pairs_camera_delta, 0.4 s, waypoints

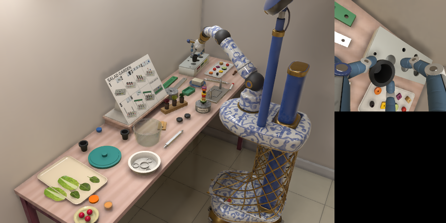R 204 -441 2557, -31 47 83, 51 -66 56, 52, tips 0 -37 147, 26 15 145, -31 18 147. Base. Camera 2074, 0 -84 -55

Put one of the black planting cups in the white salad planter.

position x=-1 y=+0 z=+0 rotation rx=+0.0 ry=-0.4 rz=-0.2 grip=-16 thumb thumb_x=+0 thumb_y=+6 thumb_z=-1 index index_x=+0 index_y=-1 index_z=+0 middle middle_x=+4 middle_y=-5 middle_z=-1 | base forward=+15 left=-100 turn_left=-0.1
